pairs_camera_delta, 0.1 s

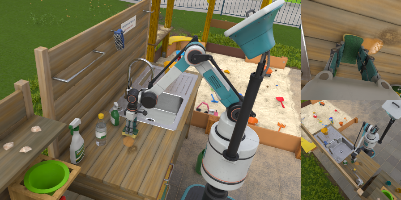R -126 190 1764, -9 85 52, -32 47 -82, 46. Camera 1945, 9 -85 -53

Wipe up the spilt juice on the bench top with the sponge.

position x=-5 y=+16 z=-2 grip=-1
